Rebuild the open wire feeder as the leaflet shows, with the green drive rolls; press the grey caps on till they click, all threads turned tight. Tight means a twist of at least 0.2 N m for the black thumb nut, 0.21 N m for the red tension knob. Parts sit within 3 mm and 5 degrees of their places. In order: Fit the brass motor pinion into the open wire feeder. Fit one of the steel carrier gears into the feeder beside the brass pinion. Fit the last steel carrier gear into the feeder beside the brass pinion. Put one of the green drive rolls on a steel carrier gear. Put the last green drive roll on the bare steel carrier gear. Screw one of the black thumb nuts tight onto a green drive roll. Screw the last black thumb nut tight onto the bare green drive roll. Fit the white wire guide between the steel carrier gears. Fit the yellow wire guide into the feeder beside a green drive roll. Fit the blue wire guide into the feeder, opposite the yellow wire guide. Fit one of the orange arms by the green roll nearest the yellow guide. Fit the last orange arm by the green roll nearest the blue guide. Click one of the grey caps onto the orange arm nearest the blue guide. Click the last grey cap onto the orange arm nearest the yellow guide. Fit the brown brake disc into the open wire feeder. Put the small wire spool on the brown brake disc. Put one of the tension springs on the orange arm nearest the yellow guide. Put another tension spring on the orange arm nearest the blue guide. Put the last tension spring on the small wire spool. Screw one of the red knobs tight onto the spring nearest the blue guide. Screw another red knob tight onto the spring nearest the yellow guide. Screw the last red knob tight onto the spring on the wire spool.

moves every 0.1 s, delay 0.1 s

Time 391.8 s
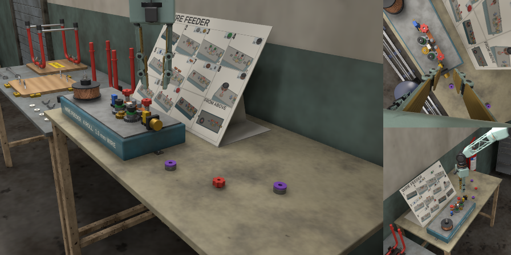C523 R475572506500600500600500509049e418420427

R516512476500481500500
R516512477500481500500
R517512477499482499500
R517512477499482499500
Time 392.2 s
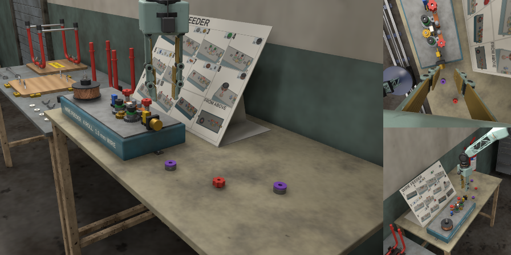C523 R482578496499600501593500536049e423421424

R516512477499481500500
R517511477500481500500
R517512478500481499500
R516512477500481499500
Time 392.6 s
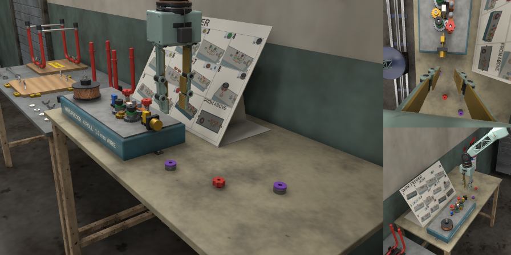C523 R489583487499600500579500561049e429422420

R516512477500482499500
R517512477499482500500
R517512477499481500500
R517513477499481499500
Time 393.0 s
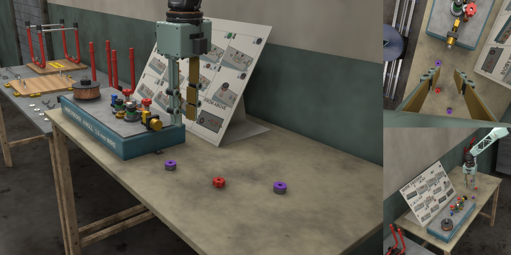C523 R497589476499600500556500583049e435424416

R516512477500481499500
R516512478500482499500
R517512477500482500500
R517512477499481500500
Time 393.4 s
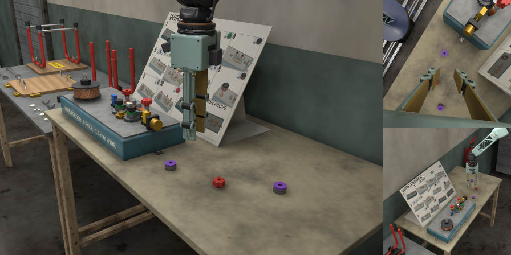C523 R503593468500600501535500594049e441426412

R517512477499481499500
R516512478500481499500
R516512477500482499500
R516513478500483499500
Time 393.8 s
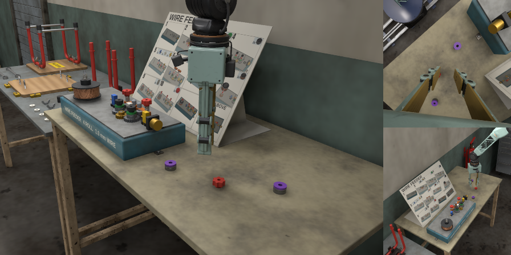C523 R512599457500600501504499600049e447429408

R514515481499484500500
R511515484499487500500
R508516488500490499500
R504514493500495499500
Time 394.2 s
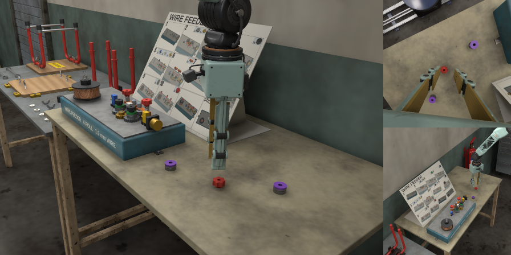C523 R517605451499600500485500599049e453433406

R502509498500498499500
R501505500
R500501499
hold
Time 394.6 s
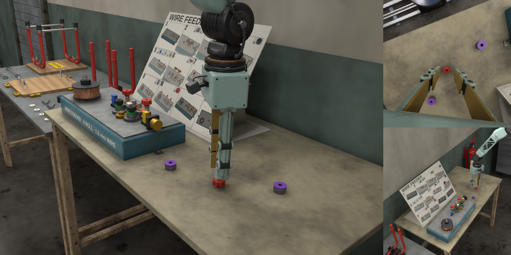C523 R517608450500600500482499598049e454434406

hold
R500504500
R500510500
R500516500
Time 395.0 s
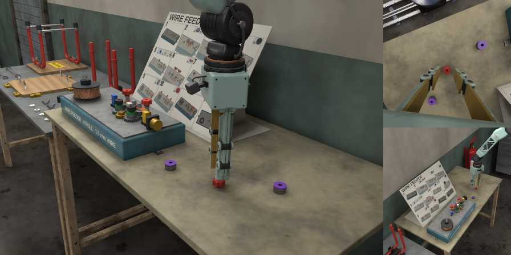C523 R517609450500600500482500598049e454435407

R500518501
R500515500
R500510500
hold
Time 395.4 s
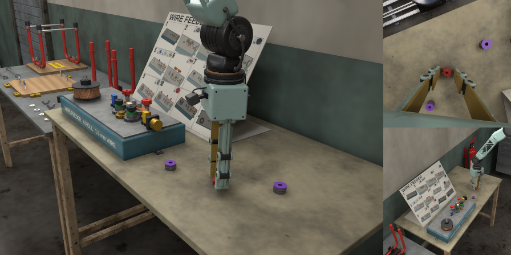C523 R517616450500600500482500598049e457439408

hold
R500500500
hold
R500501500500500500460
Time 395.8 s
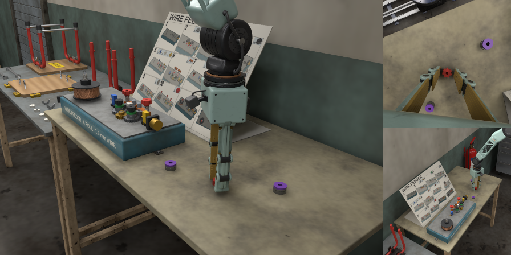C523 R517616450500600500482500598049e457439408

R500500500500500500460
R500500500500500500460
R500500500500500500460
R500500500500500500465
